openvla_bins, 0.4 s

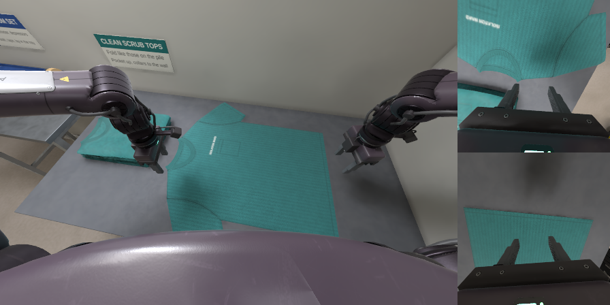R 386 29 553, 0 54 84, 0 84 -54, 60. L -226 30 553, 0 54 84, 0 84 -54, 60. Base. Head 0 57. Camera 645, 0 -54 -84

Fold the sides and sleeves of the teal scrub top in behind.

128 143 151 128 128 128 140 128 143 151 128 128 128 139 128 128 128 128 128
